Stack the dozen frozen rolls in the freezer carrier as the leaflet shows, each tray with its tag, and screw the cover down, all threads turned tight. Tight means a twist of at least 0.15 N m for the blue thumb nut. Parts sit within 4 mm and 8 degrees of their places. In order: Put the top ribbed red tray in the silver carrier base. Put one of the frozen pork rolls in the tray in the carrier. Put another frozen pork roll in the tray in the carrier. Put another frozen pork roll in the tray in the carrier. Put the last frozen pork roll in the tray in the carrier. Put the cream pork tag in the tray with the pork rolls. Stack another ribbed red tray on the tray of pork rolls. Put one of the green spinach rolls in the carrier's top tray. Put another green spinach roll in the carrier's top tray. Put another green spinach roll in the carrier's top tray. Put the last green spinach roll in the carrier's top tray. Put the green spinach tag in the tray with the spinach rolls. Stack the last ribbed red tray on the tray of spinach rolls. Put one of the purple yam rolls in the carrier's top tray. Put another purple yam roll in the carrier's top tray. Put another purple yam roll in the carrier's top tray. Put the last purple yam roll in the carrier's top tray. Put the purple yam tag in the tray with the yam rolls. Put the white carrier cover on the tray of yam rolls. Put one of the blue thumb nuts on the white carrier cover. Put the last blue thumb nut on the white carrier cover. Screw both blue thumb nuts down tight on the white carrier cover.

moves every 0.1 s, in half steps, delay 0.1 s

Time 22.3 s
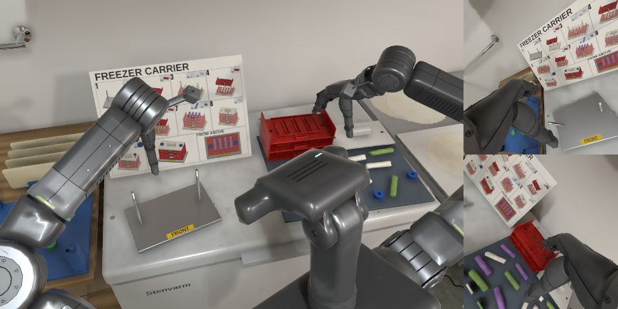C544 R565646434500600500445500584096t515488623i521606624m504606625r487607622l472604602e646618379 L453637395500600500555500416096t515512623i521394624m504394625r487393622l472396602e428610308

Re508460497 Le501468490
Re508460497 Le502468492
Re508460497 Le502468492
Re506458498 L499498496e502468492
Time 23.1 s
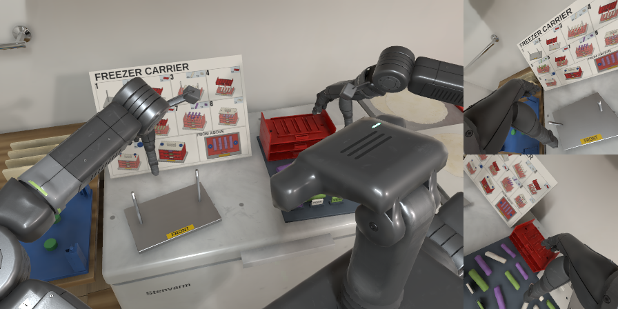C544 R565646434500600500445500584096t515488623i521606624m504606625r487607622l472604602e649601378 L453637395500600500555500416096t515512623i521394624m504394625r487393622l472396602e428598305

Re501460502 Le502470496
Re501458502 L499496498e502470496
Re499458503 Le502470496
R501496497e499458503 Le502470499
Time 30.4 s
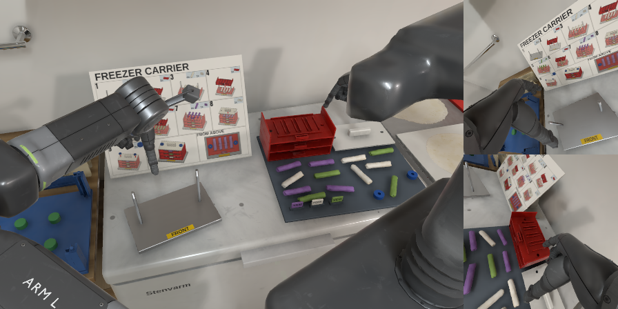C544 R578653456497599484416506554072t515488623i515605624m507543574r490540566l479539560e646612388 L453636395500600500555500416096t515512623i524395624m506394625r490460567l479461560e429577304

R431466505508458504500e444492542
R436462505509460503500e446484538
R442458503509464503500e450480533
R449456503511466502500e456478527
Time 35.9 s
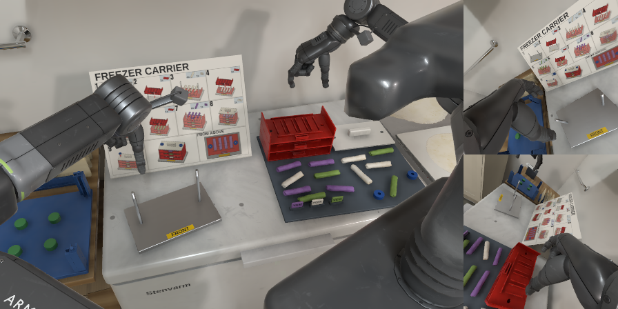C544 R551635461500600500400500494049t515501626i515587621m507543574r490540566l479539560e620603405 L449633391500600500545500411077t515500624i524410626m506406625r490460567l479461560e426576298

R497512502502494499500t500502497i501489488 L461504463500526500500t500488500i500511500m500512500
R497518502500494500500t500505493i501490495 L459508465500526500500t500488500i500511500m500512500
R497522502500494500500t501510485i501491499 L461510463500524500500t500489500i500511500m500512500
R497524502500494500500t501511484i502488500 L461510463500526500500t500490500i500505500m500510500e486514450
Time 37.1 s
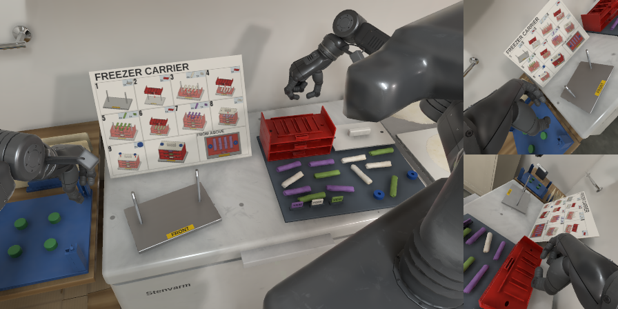C544 R550650463500600500401500484010t517528606i518562607m507543574r490540566l479539560e614608406 L426640371500600500495500400029t515475624i524431625m506431625r490460565l479461559e417588270

R501528497i500502501l500500501e500506500 L467522469500522500500
R501528497t500499501i499503501r500500501l500500501 L473526475500518500500
R502524499501498502500t500501501i500502501 L478528478500514500500
R502522499t500501500 L484528484500512500500
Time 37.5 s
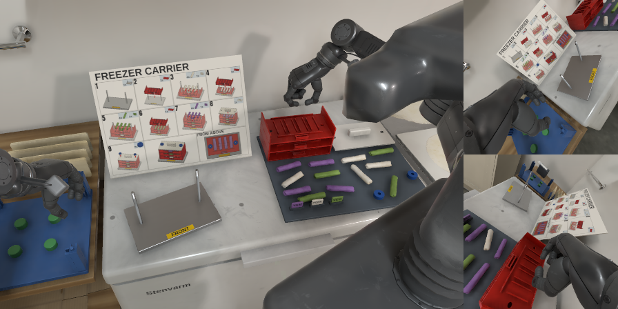C544 R550656463500600500401500484008t517530606i518561607m507544574r490540566l479539560e614610406 L419645366500600500480501402031t515476624i523430625m506430625r490460566l479461560e417592265

R500518500 L492518491
R499516498
R501516497
R501514497
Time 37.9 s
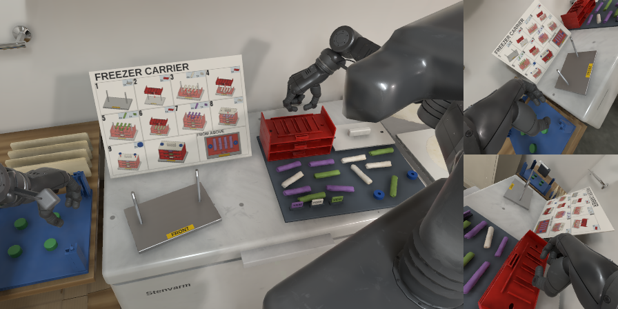C544 R550660464500600500401500483007t517531606i518562608m507544574r490540566l478539560e613612406 L417648364500600500476501403031t515476624i523430625m506430625r490460566l479461560e417595264

R502514499
R502512499
R502508499
R501502497
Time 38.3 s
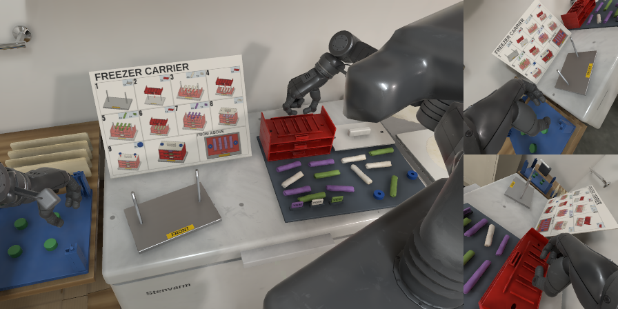C544 R550663464500600500401500483007t517531606i518562608m507544574r490540566l478539560e613614406 L418648364500600500476500403031t515476624i523430625m506430625r490460566l479461560e417595264

hold
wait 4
R502498499 L502496496
hold
R502496499
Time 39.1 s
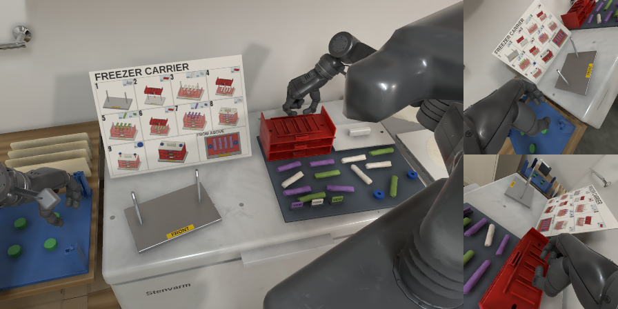C544 R550664464500600500401500483007t517531606i518562608m507544574r490540566l478539560e613614406 L418648364500600500476500403031t515476624i523430625m506430625r490460566l479461560e417595264

hold
hold
hold
R500520500
R500542500
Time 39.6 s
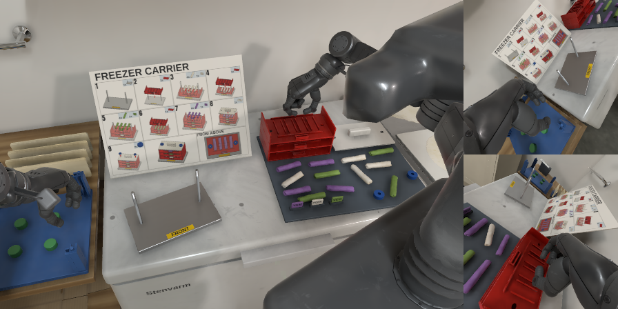C544 R550664464500600500401500483007t517531606i518562608m507544574r490540566l478539560e613614406 L418648364500600500476500403031t515476624i523430625m506430625r490460566l479461560e417595264

R500554500
R502548499
R502536499
R501526497
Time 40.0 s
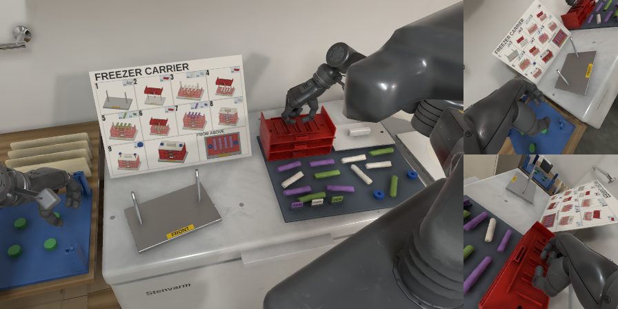C544 R550673464500600500401500483007t517531606i518562608m507544574r490540566l478539560e611618405 L418648364500600500476500403031t515476624i523430625m506430625r490460566l479461560e417595264

R501512497
hold
hold
Rt500502501i500497500
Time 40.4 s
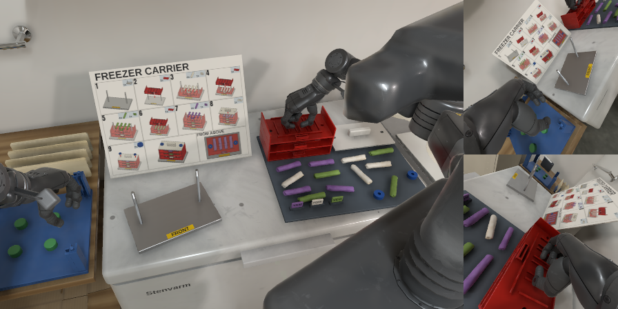C544 R550676464499600501401500483007t517531606i518562608m507544574r490540566l478539560e611619405 L418648364500600500476501403031t515476624i523430625m506430625r490460566l479461560e417595264

Rt500504501i500495500
hold
Rt500504500i500495500
Rt500499499i500499499
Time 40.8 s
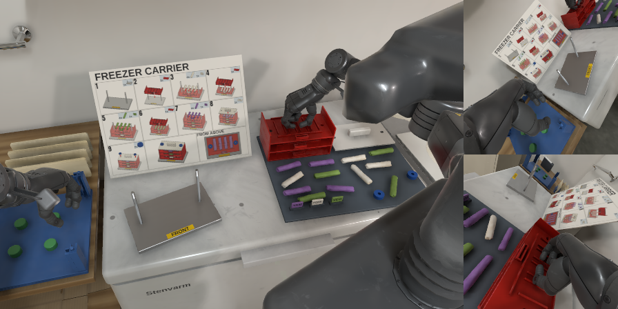C544 R549676464499600501401499483003t517534607i518559609m507544574r490540566l478539560e610619405 L418648364500600500476501403031t515476624i523430625m506430625r490460566l479461560e417595264

Rt501501498i501497498m500499499r500500499l500500499
Rt501502497i501496497m500500497r500500497l501500497
Rt501503498
Rt500504498i500495498m500500497r500500497
Rt500505498i501495498m500500497r500500497l501500497
Ri501494498m500500497
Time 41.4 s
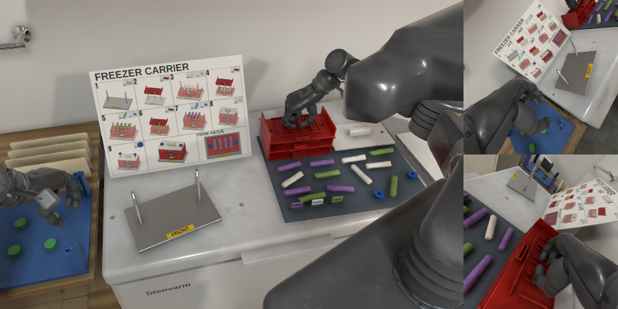C544 R549676464499600500401499483003t518534606i518559607m507544571r490540563l479539557e610619405 L418648364500600500476500403031t515476624i523430625m506430625r490460566l479461560e417595264

Rm500500497r500500497
Rm500500497r500500497l500500498
hold
R503490498m500500497r500501497l500501498
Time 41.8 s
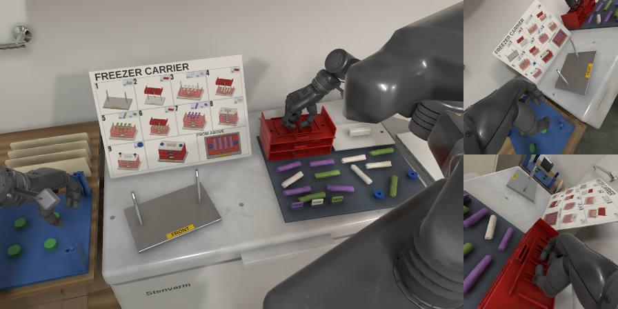C544 R549676464499600500401499483003t518534606i518559608m507544568r490540560l479539554e610619405 L418648364500600500476500403031t515476624i523430625m506430625r490460566l479461560e417595264

R503468498
R487450487t500507497i501494497m500500497l500501499e511474505
R459444467500496500500
R433452446500492500500m500501498r499501499l500501499
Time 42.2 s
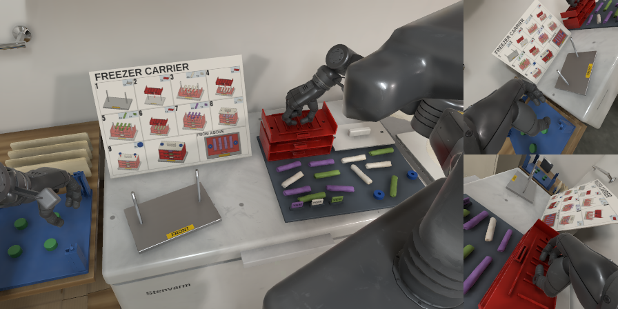C544 R549671464500600500401500483003t517533606i518558608m507544564r490541557l479540552e612617405 L418648364500600500476500403031t515476624i523430625m506430625r490460566l479461560e417595264

R419462436500492500500
R413474435500492500500
R413480435500492500500r500501499l500501499
R415482434500492500500e470492508
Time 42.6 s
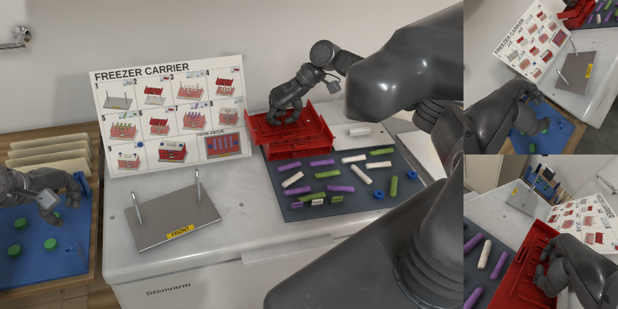C544 R534664453500600500402500478003t517534607i518558608m507545563r490542557l478541551e611615406 L418648364500600500476500403031t515476624i523430625m506430625r490460566l479461560e417595264

R415482434501492502500 Le501492502
R414482432501492502500
R414482432498492501500
R414482432498492501500
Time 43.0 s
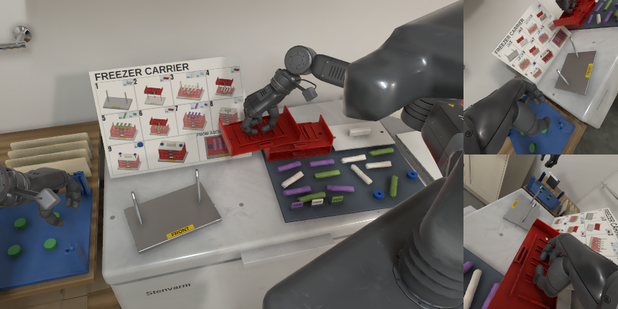C544 R517661440500600501404500473003t517534607i518558608m507545563r490542556l478542551e604614407 L418648364500600500476500403031t515476624i523430625m506430625r490460566l479461560e417594264

R415482434500492500500
R415482434501492502500
R418482435501492502500
R417482433501492502500e432490500
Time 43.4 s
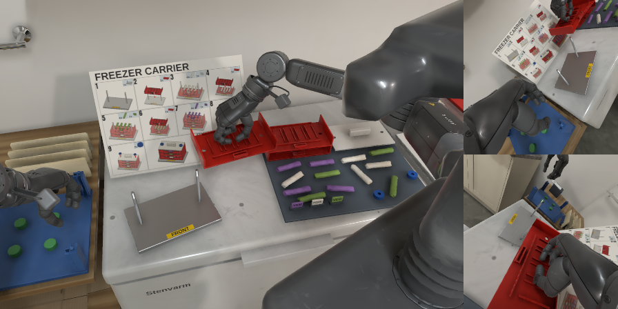C544 R499658427500600500406500467003t517534607i518558608m507545563r490542556l478542550e593614408 L418648364500600500476500403031t515476624i523430625m506430625r490460566l479461560e417594264

R415482434501492502500e426488497
R416482436500492500500e422490492
R416484436498492501500e419492487
R415488434499492503500
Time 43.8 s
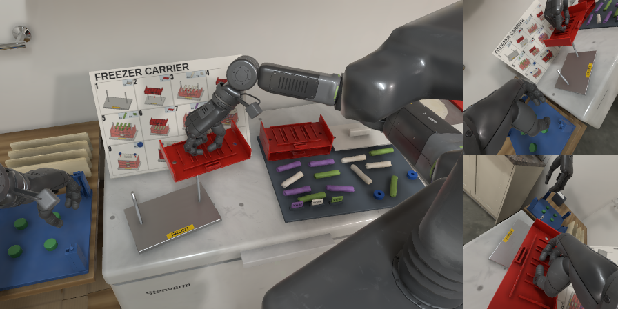C544 R482656414500600501408500462003t517534607i518558608m507545563r490542556l478542550e579613408 L417648364500600500476500403031t515476624i523430625m506430625r490460566l479461560e417594264

R415494434501492502500
R428504442501492502500
R448518458
R471522474
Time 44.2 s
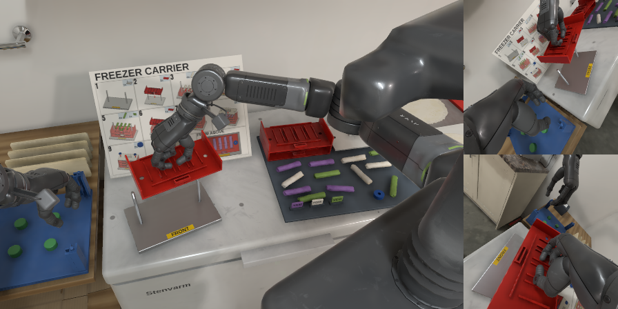C544 R465655402499600501410500457003t517534607i518558608m507545563r490542556l478542550e563612403 L417648364500600500476501403031t515476624i523430625m506430625r490460566l479461560e417594264

hold
R501500497
R504498499500498500500
hold
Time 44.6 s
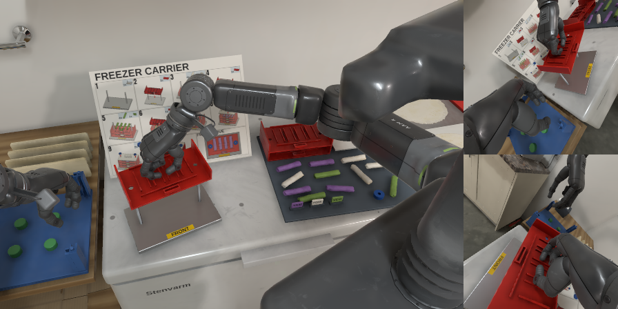C544 R461658398499600501410499456003t517534607i518558608m507545563r490542556l478542550e559614401 L417648364500600500476500403031t515476624i523430625m506430625r490460566l479461560e417594264

hold
R502498499495504496500
R503500498490506492500
R503502498486506490500
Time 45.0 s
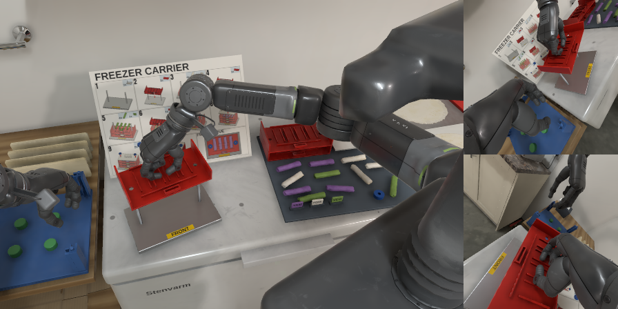C544 R461658398500600500410500456003t517534607i518558608m507545563r490542556l478542550e558614401 L417648364500600500476501403031t515476624i523430625m506430625r490460566l479461560e417594264

R503502498484504491500
hold
hold
hold
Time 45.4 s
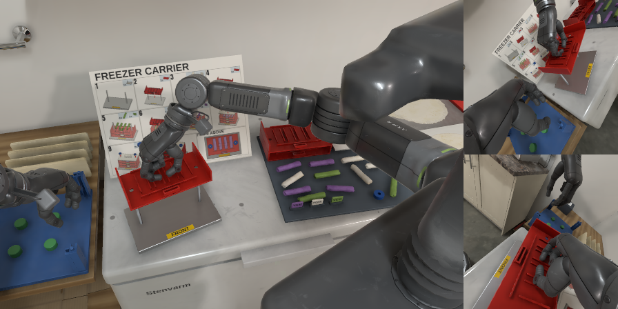C544 R461659398506599490409501459003t517534607i518558608m507545563r490542556l478542550e555614400 L417648364500600500476501403031t515476624i523430625m506430625r490460566l479461560e417594264

hold
Rt502507497r500501500
hold
R506498501
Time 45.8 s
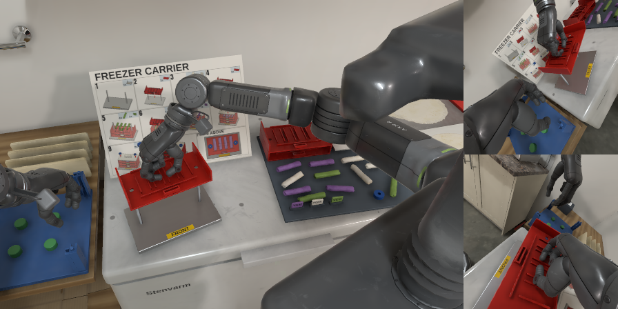C544 R461659398505599490409501459003t517534607i518558608m507545563r490542556l478542550e555614400 L417648364500600500476501403031t515476624i523430625m506430625r490460566l479461560e417594264

hold
hold
hold
hold
R502498499500492500500
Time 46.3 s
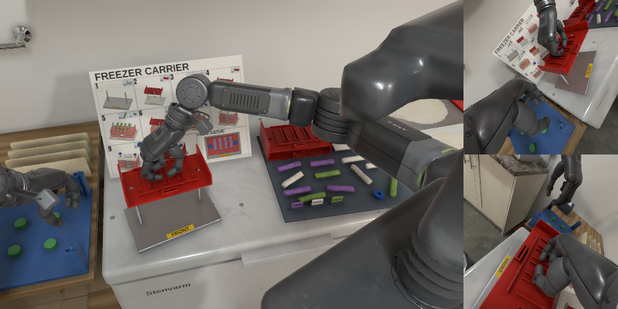C544 R462659398505599490409501459003t518534607i518558608m507545563r490543556l478542550e556614400 L417648364500600500476501403031t515476624i523430625m506430625r490460566l479461560e417594264

R500500500501484497500
R500502500501486497500
R502504499500492500500
R504506499500496500500
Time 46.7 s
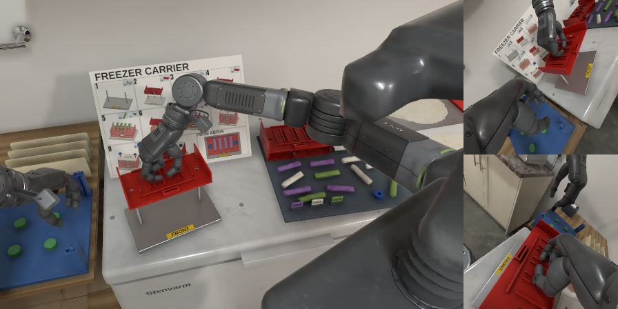C544 R461660398507599491412502452003t518534607i518558608m507545563r490543556l478542550e553614398 L417648364500600500476501403031t515476624i523430625m506430625r490460566l479461560e417594264

R504508499 L504496499
R503508498
R502510499
hold
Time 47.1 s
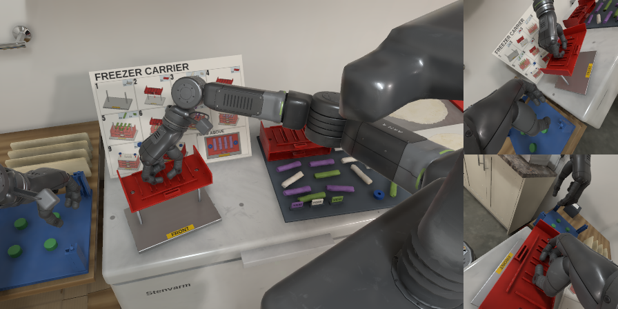C544 R461662398508599491413502451003t518534607i518558608m507545563r490543556l478542550e552615398 L417648364500600500476500403031t515476624i523430625m506430625r490460566l479461560e417594264

hold
hold
R504518499e499506498
R504542499e501516494
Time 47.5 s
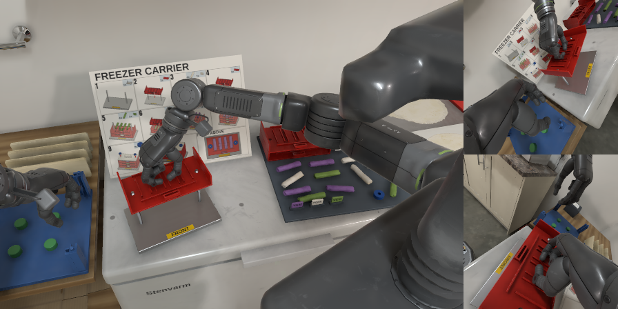C544 R461663398508599491413502451003t518534607i518558608m507545563r490543556l478542550e552616397 L417648364500600500476501403031t515476624i523430625m506430625r490460566l479461560e417594264

R504560499
R502556499
R503558498501498502500
R503558498
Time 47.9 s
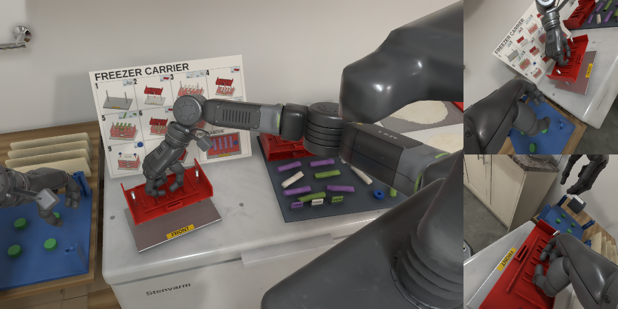C544 R461675398508599491413502451003t518534607i518558608m507545563r490543556l478542550e551620396 L417648364500600500476501403031t515476624i523430625m506430625r490460566l479461560e417594264

R503560498
R503560501
R503552501
R502538499t500505497i501495497
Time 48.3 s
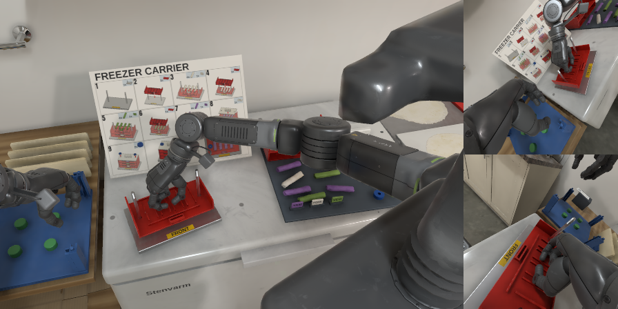C544 R461687398507599491413502450003t518534607i518558608m507545563r490543556l478542550e550627393 L417648364500600500476501403031t515476624i523430625m506430625r490460566l479461560e417594264

R503518498t500502499i500498499
R504504499t500499500i500501500
Rt500499500i500502500
Rt500497500i500503500
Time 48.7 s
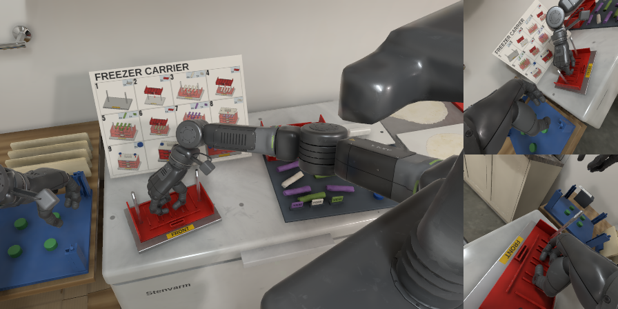C544 R461691398507599492414502450004t518533607i518559608m507545563r490543556l478542550e549629391 L417648364500600500476501403031t515476624i523430625m506430625r490460566l479461560e417594264

Rt500497500i499503500
Rt500496500i499504500
Rt500498500i499504500
hold
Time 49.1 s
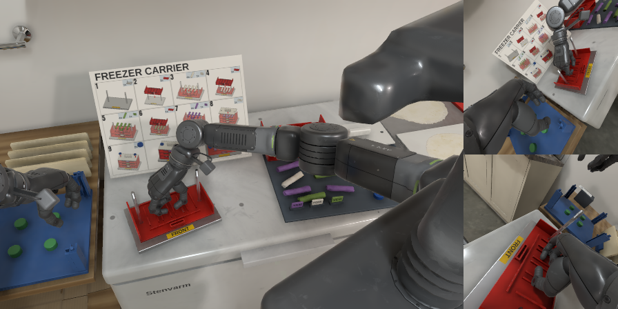C544 R461691398507599492413502450009t518530607i518562608m507545563r490543556l478542550e549629391 L417648364500600500476501403031t515476624i523430625m506430625r490460566l479461560e417594264

Ri499503500
hold
R502496499i500501501
R502492499
R502476499
R503458498m500499502r500499502l500499501e507478514
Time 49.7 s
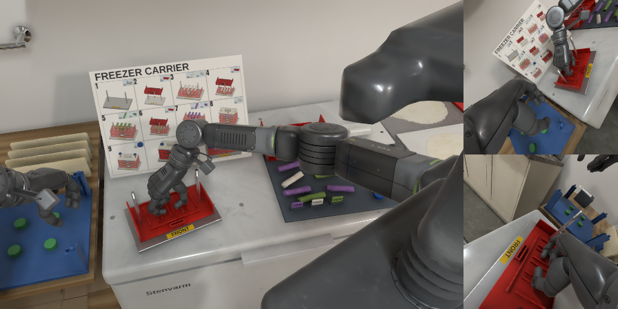C544 R461691398507599492413502450011t518529607i517565608m507545563r490543556l478542550e549629391 L417648364500600500476501403031t515476624i523430625m506430625r490460566l479461560e417594264

R504442499m500499506r500497503l500499503e511470519
R506432501i500499499r500498506l501498506e511466519
R510420501t499501500m500500506r500500505l500499504e519464521
R521408503m499500506r500500504e528460527
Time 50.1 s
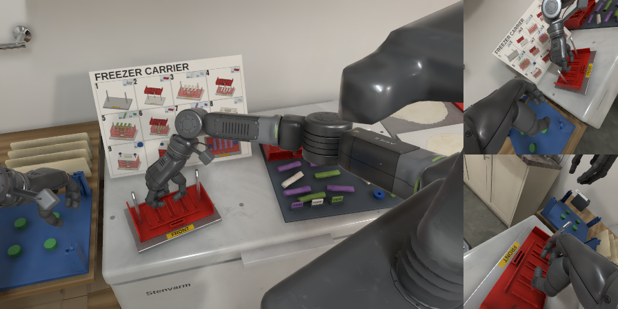C544 R462681398507599492413502450010t518529607i518565608m507544567r490541559l478541553e551624394 L417648364500600500476501403031t515476624i523430625m506430625r490460566l479461560e417594264

R540406507501500502500l500500502e553458537
R563412511502502503500m500500504r500500502e569466543
R578428515504502502500m500500502r500500502e582474539
R579440514504500502500r500500502l500500502e579480532
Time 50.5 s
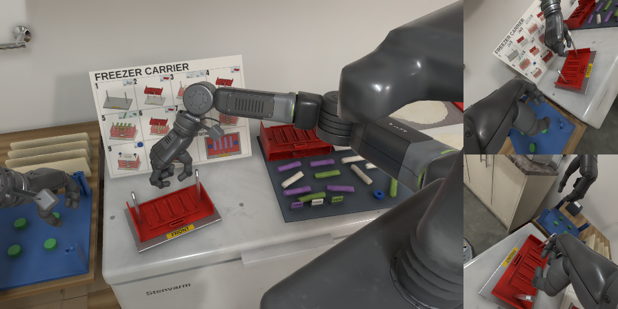C544 R468664399506600493413502450009t517530607i518565608m506543573r490541563l478540557e561616402 L417648364500600501476501403031t515476624i523430625m506430625r490460566l479461560e417594264

R565472512e564490520
R543500507501500502500r500499501
R523512502l501500501
R510506501l501499501
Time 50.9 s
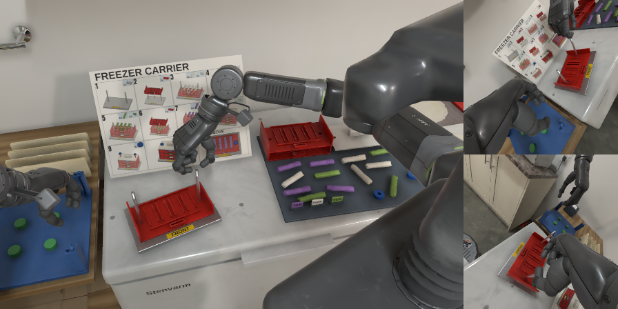C544 R481657402504600495413501451009t517530607i518565608m506543574r490541565l478540559e574614407 L418648364500600501476501403031t515476624i523430625m506430625r490460566l479461560e417594264

hold
hold
hold
Rt501499501i500501502
Rt501493509i498509511
